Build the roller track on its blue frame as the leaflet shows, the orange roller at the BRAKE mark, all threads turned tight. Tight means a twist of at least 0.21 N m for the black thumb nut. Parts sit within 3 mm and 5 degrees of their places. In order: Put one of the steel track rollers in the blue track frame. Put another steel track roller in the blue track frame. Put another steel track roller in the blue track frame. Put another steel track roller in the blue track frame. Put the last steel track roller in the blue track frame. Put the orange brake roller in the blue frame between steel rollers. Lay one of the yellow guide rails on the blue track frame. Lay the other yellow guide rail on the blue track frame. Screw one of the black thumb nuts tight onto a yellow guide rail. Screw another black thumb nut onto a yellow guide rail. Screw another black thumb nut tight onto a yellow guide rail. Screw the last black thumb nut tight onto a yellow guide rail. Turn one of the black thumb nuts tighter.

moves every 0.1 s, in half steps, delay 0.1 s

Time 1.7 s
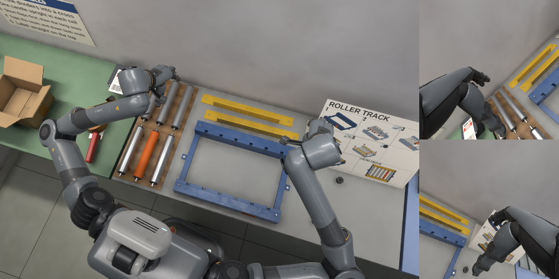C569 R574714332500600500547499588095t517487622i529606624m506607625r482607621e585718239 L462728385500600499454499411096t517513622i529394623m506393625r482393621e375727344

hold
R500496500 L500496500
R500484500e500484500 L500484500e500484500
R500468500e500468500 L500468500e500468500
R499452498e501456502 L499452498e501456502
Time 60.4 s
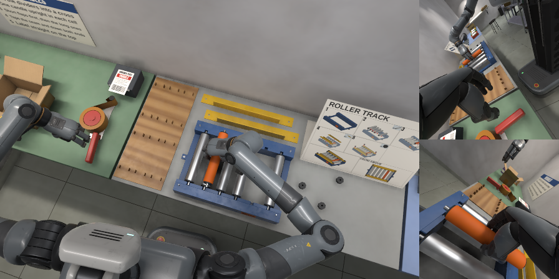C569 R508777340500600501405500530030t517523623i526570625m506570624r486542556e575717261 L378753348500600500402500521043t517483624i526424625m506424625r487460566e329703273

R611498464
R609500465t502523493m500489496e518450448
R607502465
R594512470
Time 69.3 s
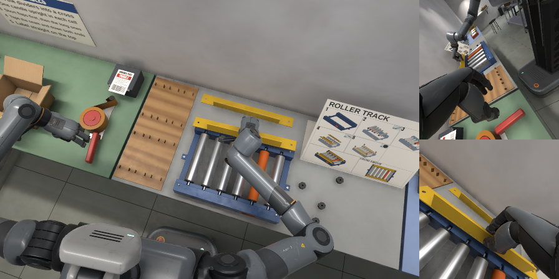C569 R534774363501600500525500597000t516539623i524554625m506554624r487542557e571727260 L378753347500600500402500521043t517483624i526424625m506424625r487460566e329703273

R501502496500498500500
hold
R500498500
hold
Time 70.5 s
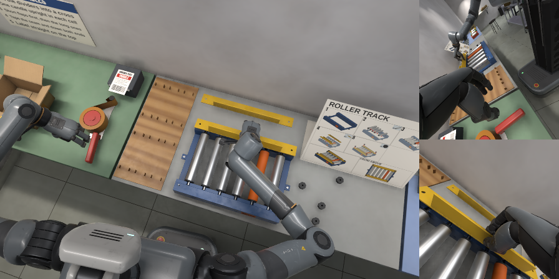C569 R534776361499600501530500595000t516539623i524554625m506554624r487542557e572727257 L378753348500600500402500521043t517483624i526424625m506424625r487460566e329703273

R500500500
hold
Ri498481491r500501499
hold
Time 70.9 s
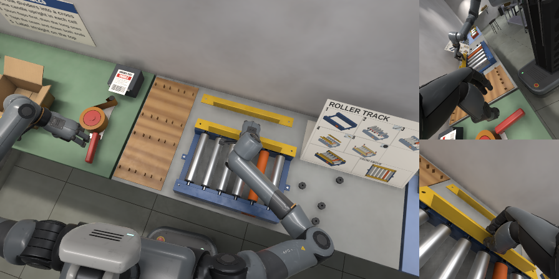C569 R534777361499600500531500595000t516539623i524554625m506554624r487542557e571728257 L378753348500600500402500521043t517483624i526424625m506424625r487460566e329703273

hold
R500498500500498500500
R500500502
R500502502500498500500
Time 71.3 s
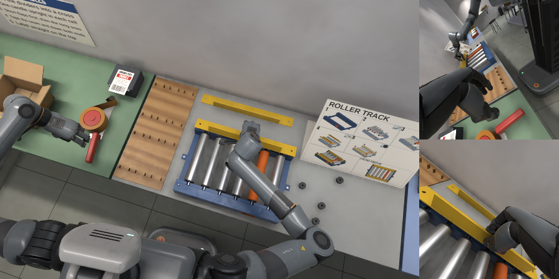C569 R534777361499600500530500595000t516539623i524554625m506554624r486543556e572728257 L378753348500600500402500521043t517483624i526424625m506424625r487460566e329703273

R498504500
R500508498
R500512498
R499514496
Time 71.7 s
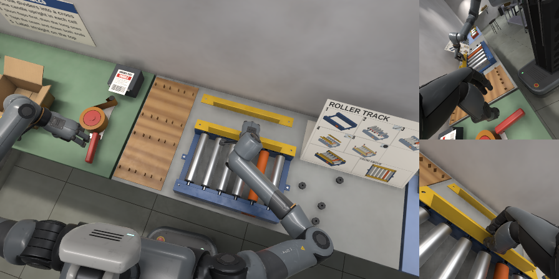C569 R534779361499600500529500596000t516539623i524554625m506554624r486543556e571728257 L378753348500600500402500521043t517483624i526424625m506424625r487460566e329703273

R499512494
R497510494
R497506496
R500504498
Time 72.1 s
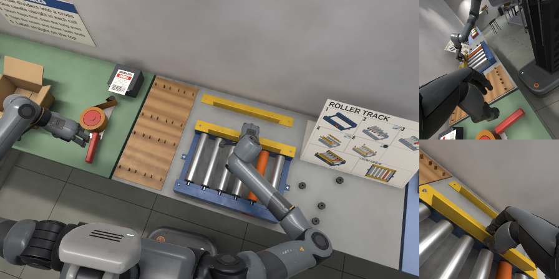C569 R534781360499600500529500596000t516539623i524553625m506553624r486543556e571729256 L378753348500600500402500521043t517483624i526424625m506424625r487460566e329703273

R498502500
hold
hold
Rt504522490i499485493m500490494
Rt501508497i500495498m500496498
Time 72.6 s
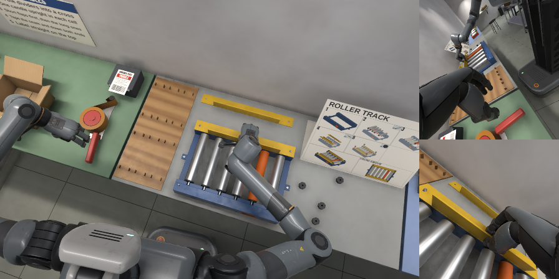C569 R534781360499600500529500596000t516539623i524553625m506553624r486543556e571730256 L378753348500600500402500521043t517483624i526424625m506424625r487460566e329703273

Rt500499500i500501500m500501500
Rt500499500i500502500m500502500
R502500498t500499500i500502500m500502500
Rt500499500i500502500m500502500
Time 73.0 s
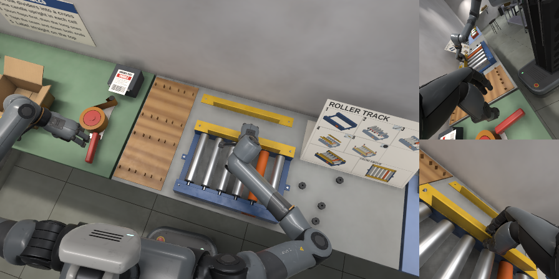C569 R534781360499600500529500596002t516536623i524555625m506555624r486543556e571730256 L378753348500600500402500521043t517483624i526424625m506424625r487460566e329703273

Rt500495500i501507500m500506500r500499502
Rt500492500i501510499m500509500r500499505
Ri501508500m500507501r500499505
Rt501496500m500504501r500499505
